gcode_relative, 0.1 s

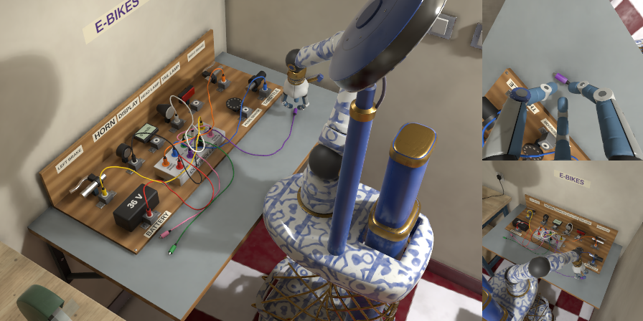R 345 -342 62, 9 -25 -96, -32 91 -27, 21, tips 0 -18 147, 16 10 147, -16 9 146. Base. Camera -342 1078 1387, 38 -58 -72, -84 -54 -1

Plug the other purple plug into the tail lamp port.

G91 G1 X0.9 Y-2.1 Z-9.2 A0.0 B0.0 C0.0 S21.2
